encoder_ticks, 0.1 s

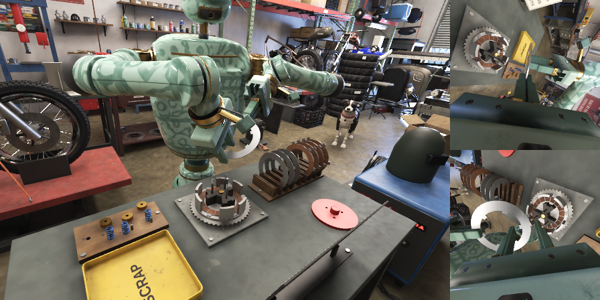R joints 99 29 -87 73 -89 105 -31, 515 -88 1071, -31 49 -82, 58 -58 -56, 40. L joints 89 39 -76 128 -138 63 111, 454 -10 1117, 44 -69 -57, 30 -48 82, 2. Torso joints 332. Base. Camera 951 -299 1304, -81 39 -43, 40 91 6
3170,2377,1063,2879,1036,3243,1690,40,3063,2492,1181,3506,474,2770,3313,2,332,0,0,2048

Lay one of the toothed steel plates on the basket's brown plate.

3161,2376,1067,2886,1036,3229,1700,40,3063,2493,1181,3506,474,2770,3314,0,332,0,0,2048
